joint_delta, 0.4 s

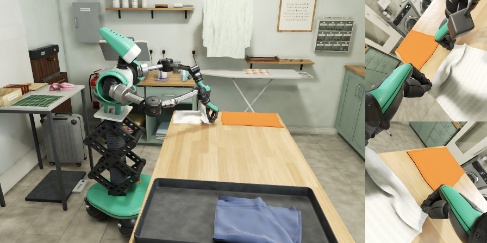R joints 81 25 -67 73 58 -72 22, 642 -74 162, -12 -6 -99, 92 37 -14, 0, tips 13 47 123, 21 50 126, 3 45 124, -13 46 122, -27 49 110. L joints 105 40 -91 92 78 -68 35, 586 103 238, -13 5 -99, -93 35 14, 0, tips 16 -46 124, 23 -50 126, 7 -47 126, -13 -47 122, -28 -49 109. Torso joints 219. Base. Camera 661 -1931 879, -10 93 -37, 99 11 0

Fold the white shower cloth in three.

R515515514529511467506500t506530484i497482491m502493496r500501500l500500500 L500500500500500500500500t503470484i495520491m497509494r500500500l500500500 B500500500
